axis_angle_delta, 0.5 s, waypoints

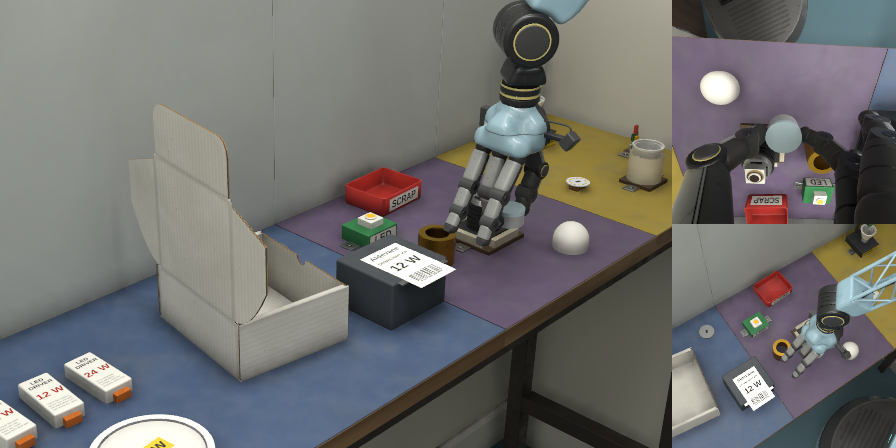R 477 -5 90, 0 0 -100, 41 91 0, 39, tips 0 -33 176, 30 104 172, 0 29 178, -30 103 173. Camera 198 1558 820, 31 -85 -44, -94 -34 1

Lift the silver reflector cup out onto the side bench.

position: -0.9 1.1 -6.1; rotation: 0.95 0.18 0.24 0.3; gripper: 2.4; thumb: 0.0 0.9 -0.2; index: 0.0 -0.7 0.3; middle: 0.0 -1.3 -0.4; ring: 0.0 0.5 -0.4
